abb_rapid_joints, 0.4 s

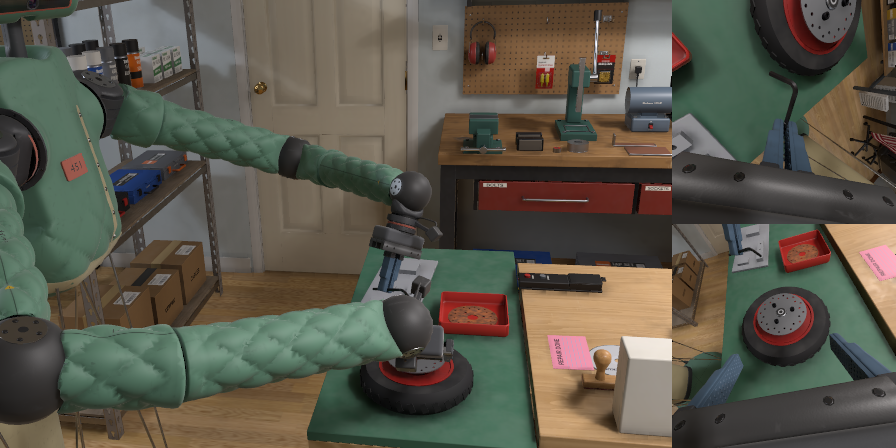R joints 71 59 -84 95 -57 53 -67, 811 -278 152, 7 74 -67, 100 -10 0, 110. L joints 62 33 -69 94 -87 85 6, 761 32 122, -26 -40 -88, -71 -54 45, 4. Torso joints 811. Base. Camera 797 -1341 809, -9 93 -37, 100 8 -4
T_ROB_R: MoveAbsJ [71.1,59.1,-83.5,94.7,-57.1,53.5,-66.9], vmax, fine, tool0;
T_ROB_R: g_MoveTo 110.0;
T_ROB_L: MoveAbsJ [62.3,33.1,-68.9,94.4,-87.1,84.9,5.7], vmax, fine, tool0;
T_ROB_L: g_MoveTo 4.3;
Set_torso [810.6];
Set_base [0.0,0.0,0.0];

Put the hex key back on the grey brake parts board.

T_ROB_R: MoveAbsJ [71.0,59.1,-83.5,94.6,-57.1,53.5,-67.0], vmax, fine, tool0;
T_ROB_L: MoveAbsJ [63.7,38.6,-72.8,101.2,-97.7,85.4,-3.1], vmax, fine, tool0;
T_ROB_L: g_MoveTo 0.0;
